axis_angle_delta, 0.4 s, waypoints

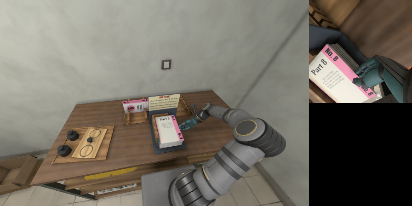R 398 -101 103, 0 95 -30, 0 -30 -95, 12, tips 13 27 105, 18 52 105, 4 52 105. Base. Camera 22 144 695, 73 -13 -67, -17 -99 0

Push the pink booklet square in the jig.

position: 0.5 0.8 0.0; rotation: 0.89 -0.39 -0.22 0.1; gripper: 1.2; thumb: 0.0 -0.1 0.0; index: 0.0 0.0 0.0; middle: -0.1 0.1 0.1
base: 0.0 0.0 0.0
